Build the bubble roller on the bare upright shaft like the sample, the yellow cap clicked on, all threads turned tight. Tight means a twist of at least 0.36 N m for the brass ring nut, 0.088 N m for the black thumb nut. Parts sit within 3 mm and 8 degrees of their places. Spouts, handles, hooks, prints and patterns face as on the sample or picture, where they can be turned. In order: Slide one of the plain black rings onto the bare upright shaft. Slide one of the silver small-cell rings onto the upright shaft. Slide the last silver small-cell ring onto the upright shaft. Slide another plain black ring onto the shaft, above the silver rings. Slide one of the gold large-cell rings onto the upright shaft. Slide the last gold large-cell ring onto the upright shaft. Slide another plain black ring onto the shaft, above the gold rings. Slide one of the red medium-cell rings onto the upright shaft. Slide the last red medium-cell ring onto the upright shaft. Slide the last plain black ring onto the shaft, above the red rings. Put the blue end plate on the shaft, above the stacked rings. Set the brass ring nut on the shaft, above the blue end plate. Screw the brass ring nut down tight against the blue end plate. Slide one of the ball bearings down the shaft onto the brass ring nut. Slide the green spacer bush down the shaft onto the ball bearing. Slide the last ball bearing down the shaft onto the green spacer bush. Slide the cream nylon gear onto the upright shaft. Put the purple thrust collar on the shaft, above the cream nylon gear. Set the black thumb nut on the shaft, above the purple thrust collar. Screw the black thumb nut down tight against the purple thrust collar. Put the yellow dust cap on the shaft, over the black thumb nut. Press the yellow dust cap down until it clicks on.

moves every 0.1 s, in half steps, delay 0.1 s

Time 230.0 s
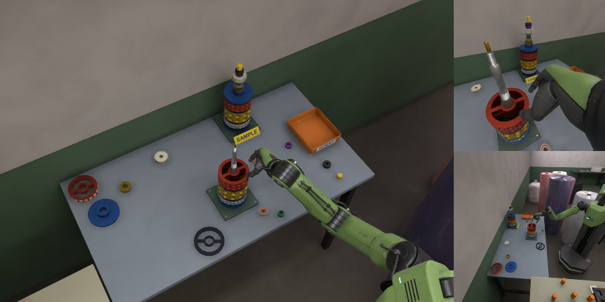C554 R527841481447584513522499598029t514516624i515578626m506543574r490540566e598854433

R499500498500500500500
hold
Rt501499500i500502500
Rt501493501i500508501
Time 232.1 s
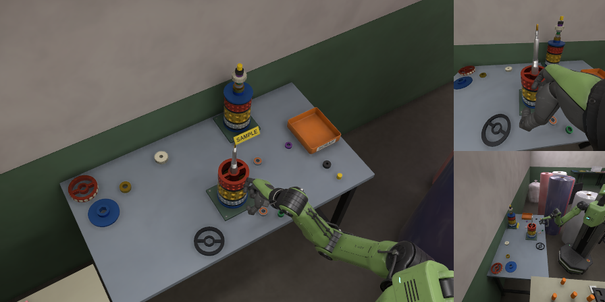C554 R520844446446584495486497599030t516515608i516577607m506543574r490540566e592864418

R451582449497474497500t500503498i500499500m499500500r500500499
R451588455497476497500t500503499i500497500
R451590460497478497500t501507497i501494498m500500497r500500497
R450590464499480496500t501501499i500500501m501500500r500500501
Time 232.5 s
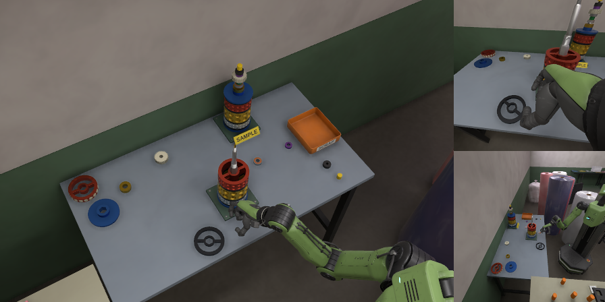C554 R509863435451585483467500594025t516518607i517573607m506543574r490540565e592872403

R450588470501480496500t500499500i499504501
R457574485503484495500m500500502r500500502
R465554497503488495500i500502500
R480526503t500499500
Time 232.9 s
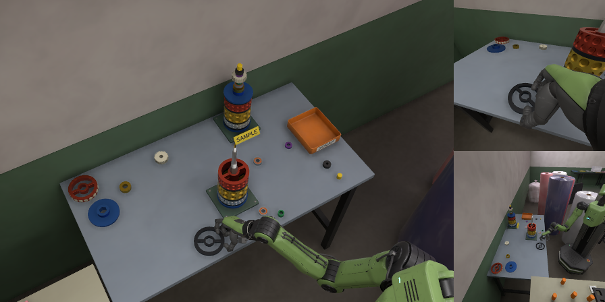C554 R499880430457587477454501589025t516519607i516575608m506543574r490540566e592875394

R494508502
hold
hold
hold
hold
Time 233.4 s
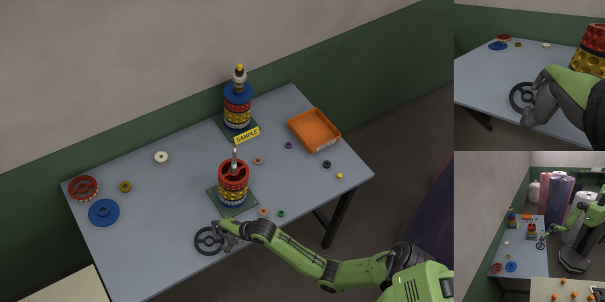C554 R498883430458588477453501588026t516518607i516575608m506543574r490540566e591875394

hold
R500500500
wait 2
R480504517502500499500
R464512531
R464526531500502500500
R475538525
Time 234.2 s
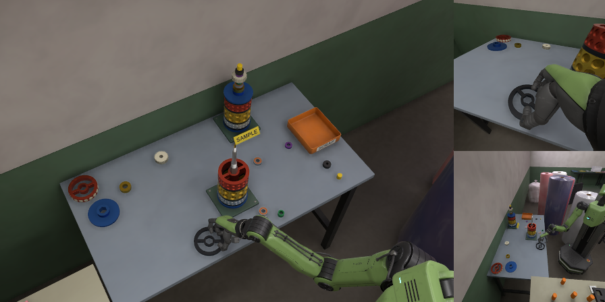C554 R494884433458588478453500588026t516518607i516575608m506543574r490540566e588873396

R486538515
R494536508
R501532502
R503524501
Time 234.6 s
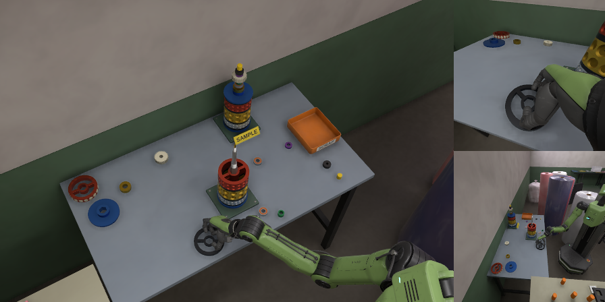C554 R490892437458588478454500589026t516518607i516575608m506543574r490540566e587872397

R500512500
R500502500
hold
hold
Rt501504500i500496500
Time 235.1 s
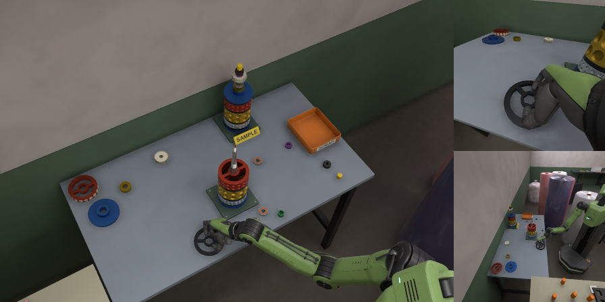C554 R490895437458588478454500589026t516518607i516575608m506543574r490540566e588873396

Rt501512500i501488500
Ri501488500
Ri501493500
Rt500498498i501498498
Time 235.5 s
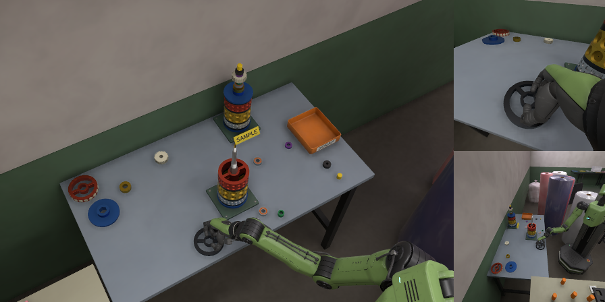C554 R490895437458588478454500589018t517523608i517570609m506543574r490540566e588873396

Rt500500497i501495496m500500497r500500497
R500500500t500501497
R500484500t500505498i501495498m500500497r500500497
R500464500m500500497r500500497
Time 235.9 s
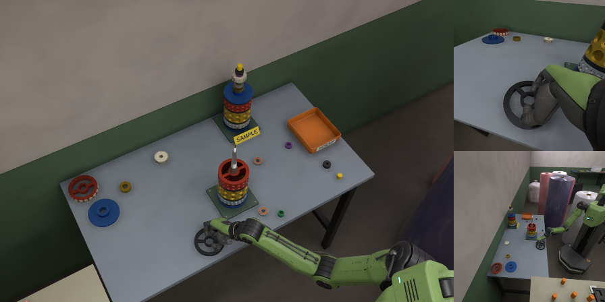C554 R490895437458588478454501589019t517522607i517569608m506543571r490540563e588873396

R498438501500502500500m500500497r500500497
R501420502i501494498m500500497r500500497
R501404508500504500500m500500497r500501497
R503398514500506500500
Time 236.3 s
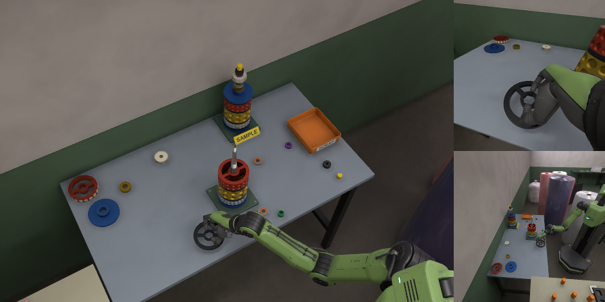C554 R490881437458588478455501589019t517523607i517570608m506543568r490540560e585870398

R504396520500508500500t500503499m500500497r500501498
R506398525500508500500
R509398527500510500500m500501498r500501498
R511398528500510500500
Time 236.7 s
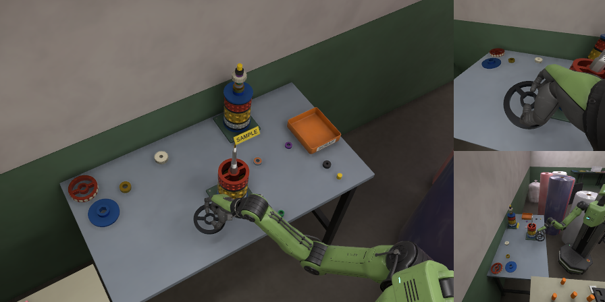C554 R491858442456588481461500592019t517522607i517569608m506544564r490542557e578863405

R512398530500510500500
R512398530500510500500
R511398528500508500500
R511398528500508500500
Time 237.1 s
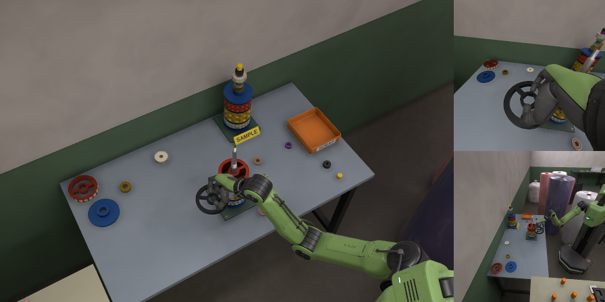C554 R494836449454588484468501595019t517522607i517569608m506544564r490542556e570851413

R514398529500508500500
R514398529499508503500
R518402534499510503500
R524406540499512503500
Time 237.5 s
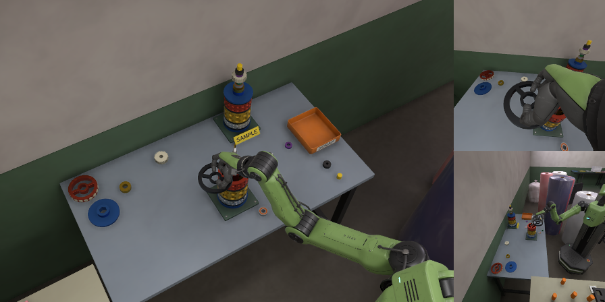C554 R496814455453587486474501596019t517522607i517569608m506544564r490542556e564835420

R533422554501514502500
R542444568500518500500
R548480579499520498500
R548512581501522497500
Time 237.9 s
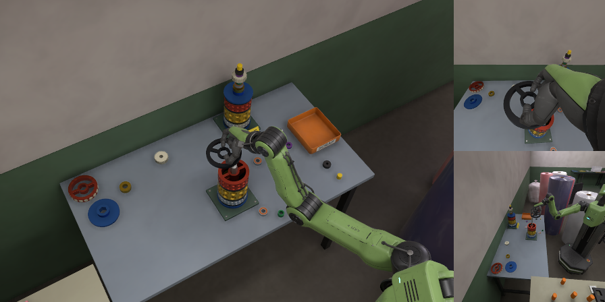C554 R504799468451587491485502599019t517522607i517569608m506544564r490542556e564821428

R542528568503518497500
R532528551503514497500
R517516526
hold
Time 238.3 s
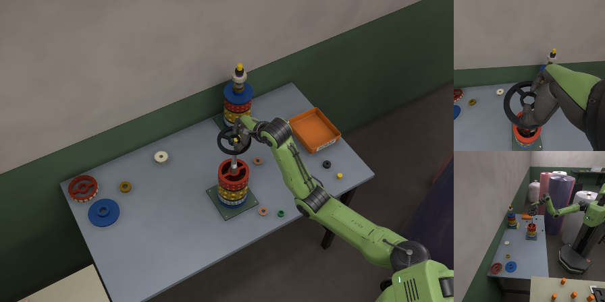C554 R512804482452588498497501600019t517522607i517569608m506544564r490542556e572822435

hold
hold
B500500499
B500500492
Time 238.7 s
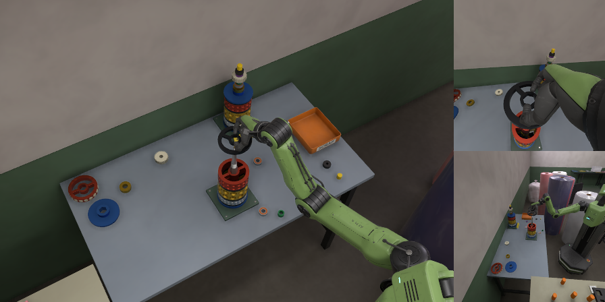C554 R512804482452588499498500600019t517522607i517569608m506544564r490542556e572823435

B500500481
B500500476
B500500484
hold
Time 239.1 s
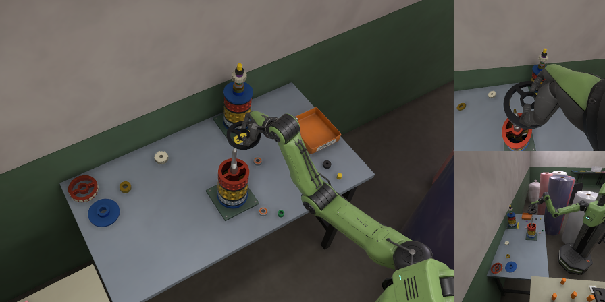C554 R521804488452588501503500600019t517522607i517569608m506544564r490542556e577823437

hold
hold
hold
hold
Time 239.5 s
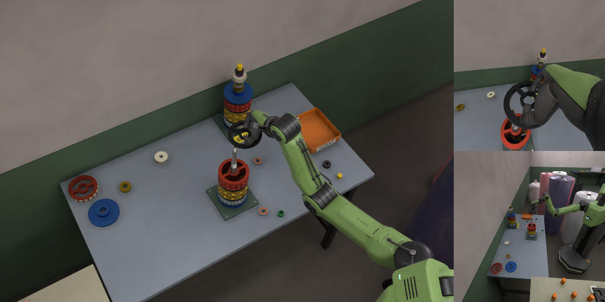C554 R521804488452588501503500600019t517522607i517569608m506544564r490542556e578823438

R483494487499498504500
R464494474501494508500
R461510471501494508500
R469530477501498508500
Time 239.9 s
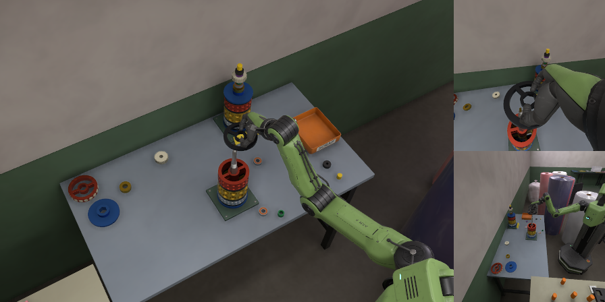C554 R516804485449586500500500600019t517522607i517569608m506544564r490542556e576823436

R481546487
R492554496501502502500
R499558498
R502558499500504500500
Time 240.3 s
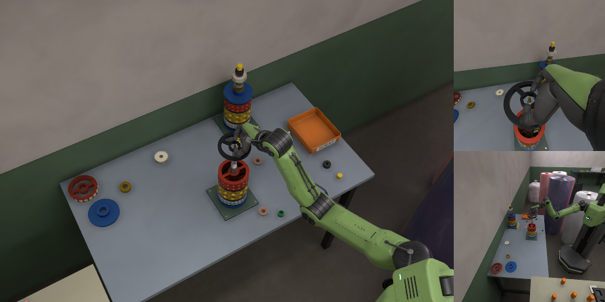C554 R512814482446584501501500600019t517522607i517569608m506544564r490542556e577831433

R500558500
R500556500
R499552498500502500500
R501542497
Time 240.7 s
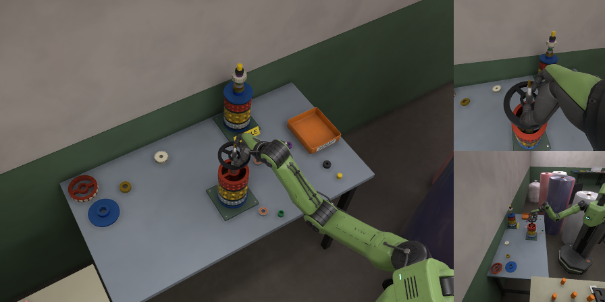C554 R512827482447585502503500600019t517522607i517569608m506544564r490542556e581840431

R501524497
R500506500
hold
hold
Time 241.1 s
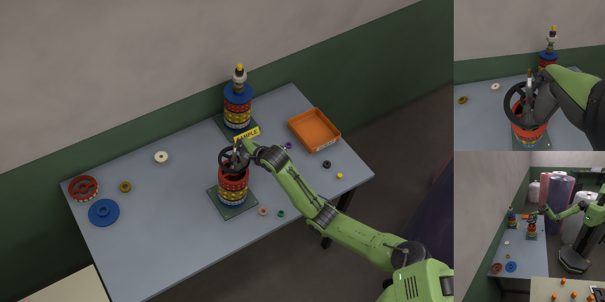C554 R512832482446584502503500600019t517522607i517569608m506544564r490542556e583844430

R500508500
R502518499
R502522499
R500520500
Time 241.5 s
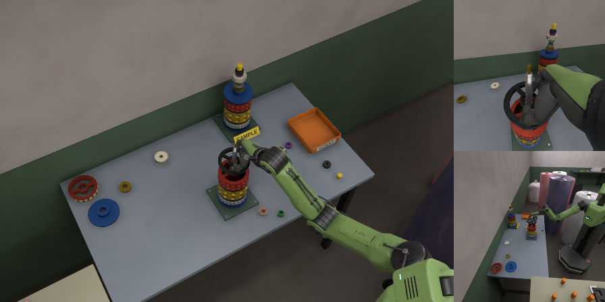C554 R513835482447585502504500600019t517522607i517569608m506544564r490542556e584845430

R499520498
R499524498
R500522500
R500520500
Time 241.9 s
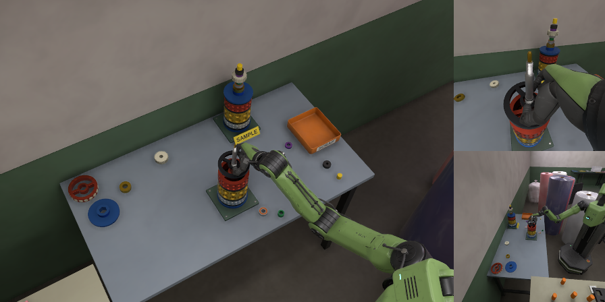C554 R512840482447585502504500600019t517522607i517569608m506544564r490542556e586848429

R502518499
R501518497
R500520500
R500522500
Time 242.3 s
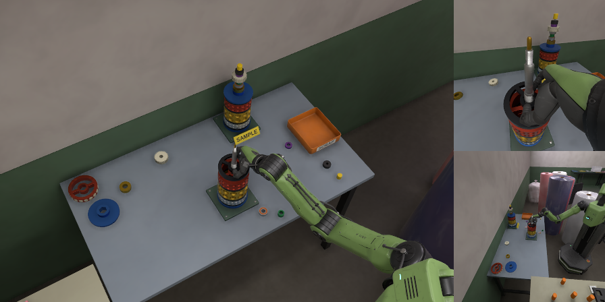C554 R512844482447585502504500600019t517522607i517569608m506544564r490542556e588851428

R500520500
R499516498
R499510498
hold
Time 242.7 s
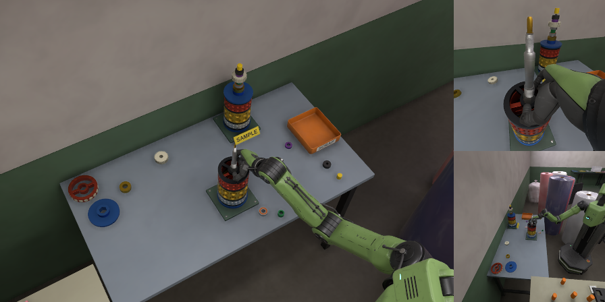C554 R512848482447585502503500600019t517522607i517569608m506544564r490542556e589853427

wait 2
R500500500t500502499i500497499
Rt501500500i500499500
Rt500498500i500502500
Rt500497500i500503500
Rt499495500i499506500m500500501r500500501
Rt499497500m500499505r500499505
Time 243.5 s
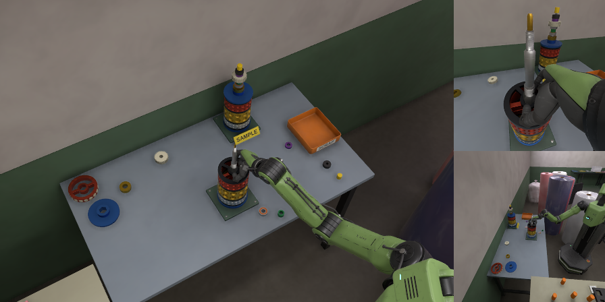C554 R512849482447584502503500600023t517520607i517572608m506544564r490542556e589853427

Ri499503499m500500506r500499505
Rm500500506r500499505
R502490499m500500505
R504474499500502500500m500500504r500500504
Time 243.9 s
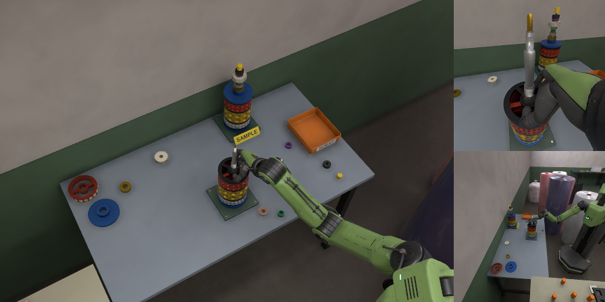C554 R512848482447585502503500600027t516518607i516576608m506544571r490541562e589853427

R518464498500506500500r500499505
R539466497500510500500m500500501r500499503
R552462497500512500500t499493506i499507507r500500501
R554458499502514499500
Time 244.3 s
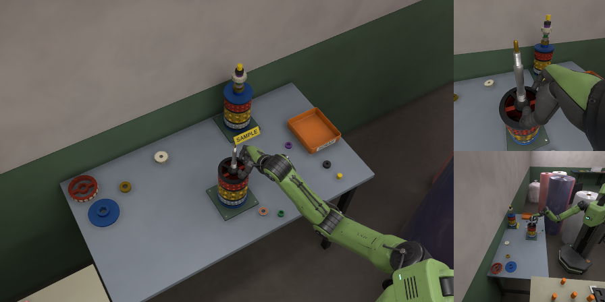C554 R518841482447584505509500600028t516517607i516576608m506544574r490540566e590851429

R540440499504508501500t499495504
R517416501505502503500
R500398500506498504500
R496396501506496504500t500500501
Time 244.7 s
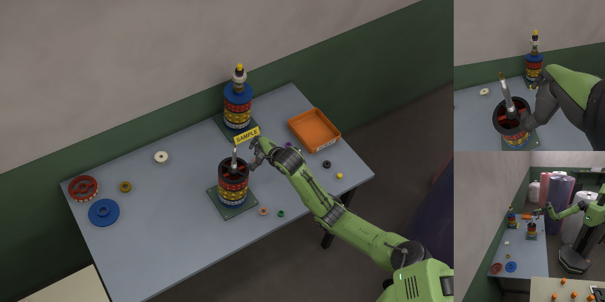C554 R525826482445583510514497599037t515511613i515583614m506544574r490540566e591847433

R496396501506494504500
R496396501504494505500
R498396501504494505500
R498396501504494505500
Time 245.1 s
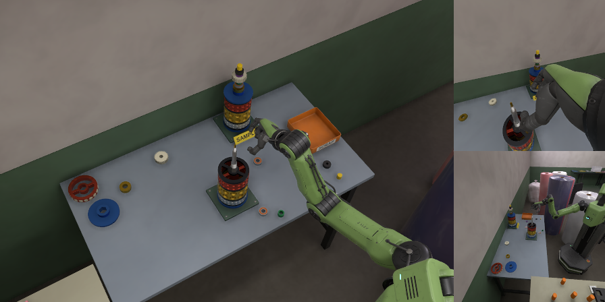C554 R524803483442581511510494599037t515511614i515583614m506544574r490540566e583833437

R500396500504494507500
R502396499504494507500
R502396499504492507500
R504394499504492507500
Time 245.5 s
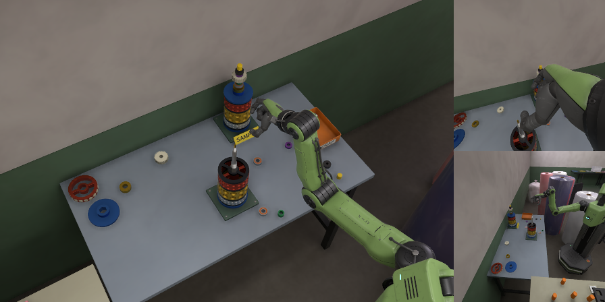C554 R524780483438578510505491599037t515511614i515583614m506544574r490540566e577816439

R505394496503492508500
R507396496503492508500
R508408493502492506500
R506426494502494506500
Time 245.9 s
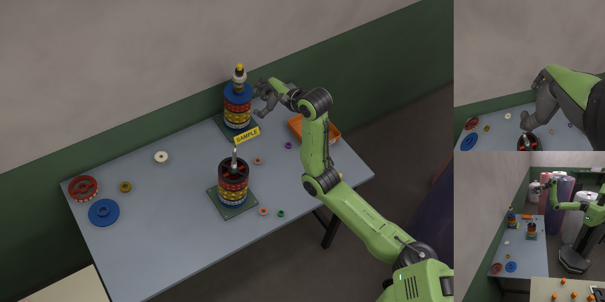C554 R525757482434574507499489599037t515511614i515583614m506544574r490540566e574796438

R505452496501496504500
R502480499
hold
hold
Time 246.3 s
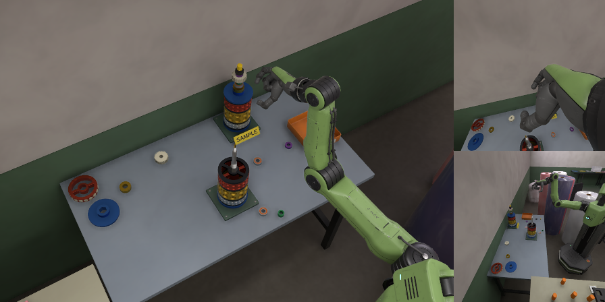C554 R526748481432573506496489599037t515511614i515583614m506544574r490540566e574786437

hold
B500500505
B500500518
B500500532
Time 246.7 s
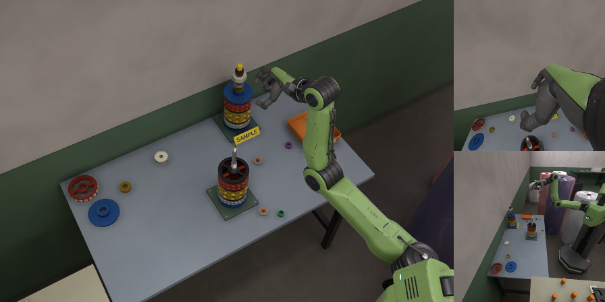C554 R525748480432573505496489599037t515511614i515583614m506544574r490540566e573787437

R495500497 B500500537
B500500528
B502500511
R508500504 B509500500
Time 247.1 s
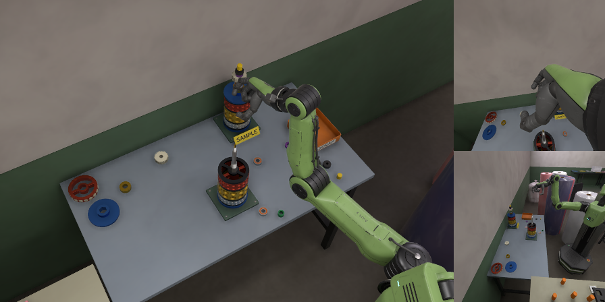C554 R510748470432573499486489598037t515511614i515583614m506544574r490540566e563787431

B519500497
B531500499
R487504500 B542500500
B551500500
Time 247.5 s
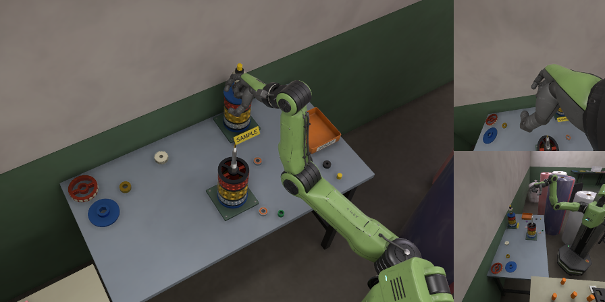C554 R503748475432573499487489599037t515511614i515583614m506544574r490540566e556787434

B557500500
B561500500
B564500500
B565500500
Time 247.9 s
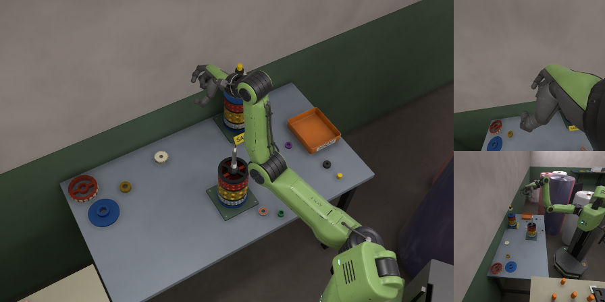C554 R478748484432573499487489599037t515511614i515583614m506544574r490540566e533787443

B563500501
B558500501
B552500500
B544500500
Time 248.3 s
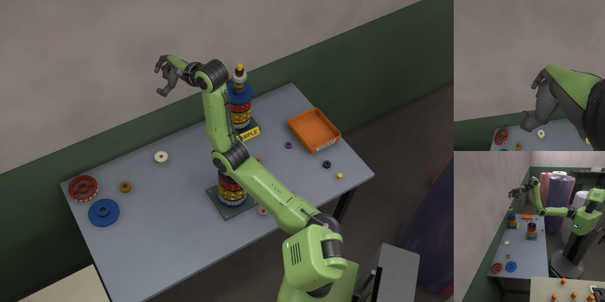C554 R453748495432573499487489598037t515511614i515583614m506544574r490540566e508787454

B535500500
B525500500
B513500500
B503500504
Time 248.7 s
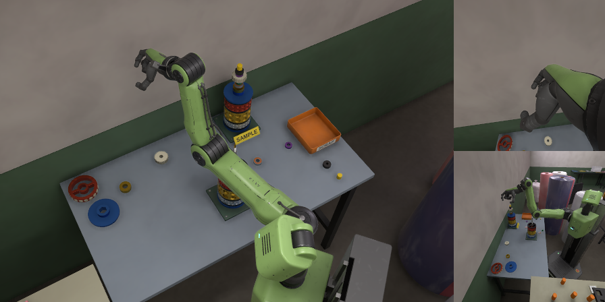C554 R439749500432573499487489599037t515511614i515583614m506544574r490540566e493787460

B499500514
B499500529
R495502497 B500500543
R491502497 B501500555
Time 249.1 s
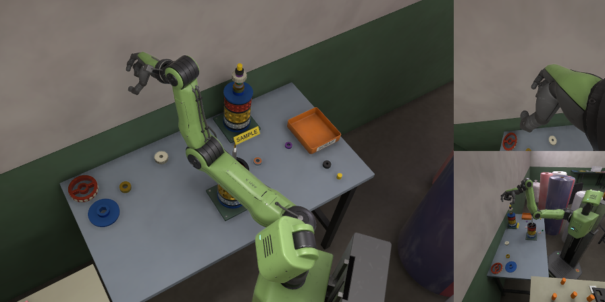C554 R433748493432573495481489598037t515511614i515583614m506544574r490540566e488786457

B500500564
B500500569
R501500497 B500500571
R499500498 B500500570
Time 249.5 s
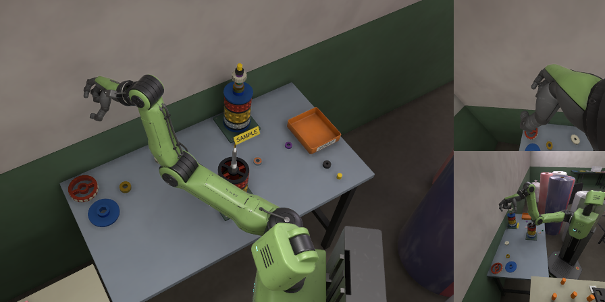C554 R407748466434573481462489592037t515511614i515583614m506544574r490540566e470786443

R497500499500500500500 B500500565
R502498499 B500500557
B500500546
B500500533
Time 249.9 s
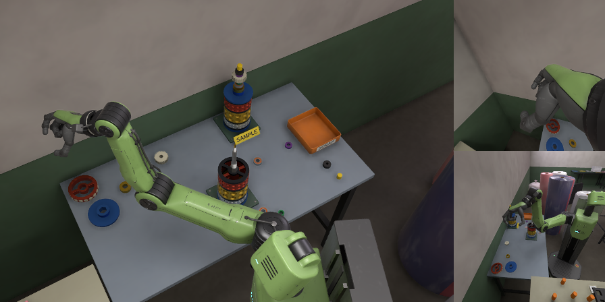C554 R388748436439573469445489583037t515511614i515583614m506544574r490540566e454787425

R501500504 B500500518
R501500504
R503498503
R503498501
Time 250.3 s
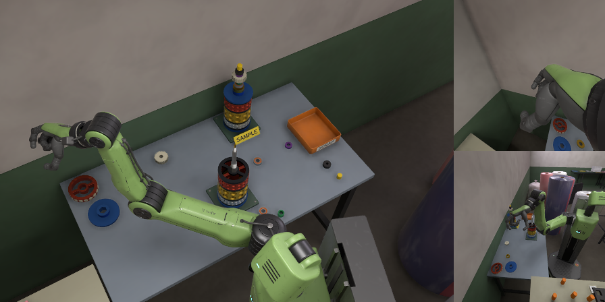C554 R385748429440573467442489580037t515511614i515583614m506544574r490540566e449787419

hold
hold
hold
Rt500498502i499502503
Rt501492507i499509508
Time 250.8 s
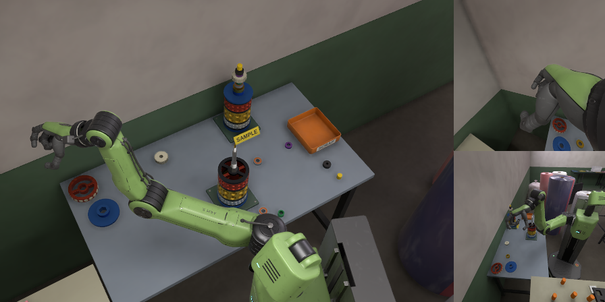C554 R385748429440573467442489580038t515511614i515583615m506544574r490540566e450787419

Rt500485509i500517509
Rt499482507i501515506
Rt499486502i501511501
Rt501494500
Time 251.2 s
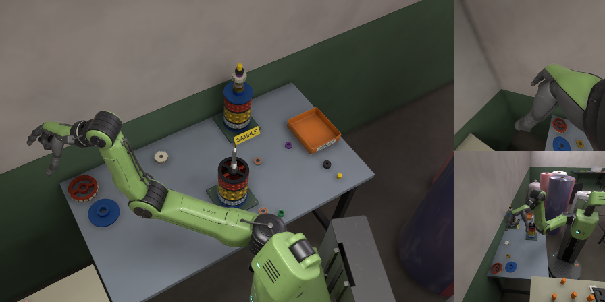C554 R385748429440573467442489580066t515492624i515602624m506544574r490540566e450787419

Rt500497499
hold
hold
R499524504502504499500t500504501i500495501
R497552511501508497500t500516502i500486502
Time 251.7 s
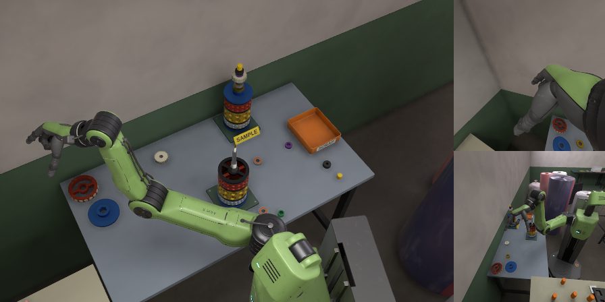C554 R385748429440573467442489581071t515488623i515605624m506544574r490540566e450787419

R495578516501512496500t500517501i500484501
R496592518503512495500t500513500i500487500
R499600517503514495500t500506500i500495500
R504600518501514496500t500507500i500494500r500500499
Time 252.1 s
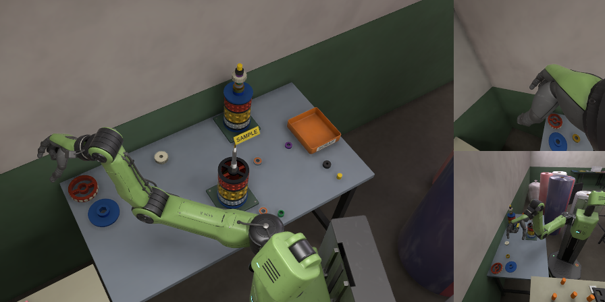C554 R385766433440575473449489585044t515506624i515587625m506544574r490540566e450801422

R504600518502514493500t500504500i500496500r500499500
R506600517502512493500t500504500r500500499
R507600515500512494500t500499500r500500501
R510600516500514494500t499500500
